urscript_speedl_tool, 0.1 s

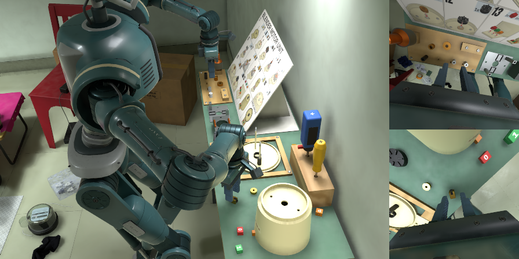R 44 890 802, 0 100 0, -54 0 -84, 30. L 5 842 1376, 0 100 1, 6 1 -100, 29. Base. Camera 1734, -4 63 77, 100 7 0

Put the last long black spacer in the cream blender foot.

speedl(in_tool([0.000, 0.000, 0.000, 0.00, 0.00, 0.00]), a=5) # right
rq_move(186) # right
speedl(in_tool([-0.053, -0.206, 0.042, 0.00, 0.00, 0.00]), a=5) # left
rq_move(188) # left
set_base([0.000, 0.000, 0.00])
